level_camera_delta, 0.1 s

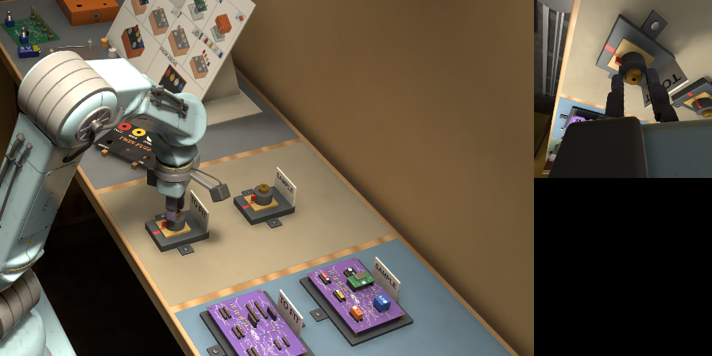R -75 996 1197, 0 100 0, 27 0 96, 27. Camera 1057, 5 60 80, 100 -9 0

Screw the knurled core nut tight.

R502500502500485500473
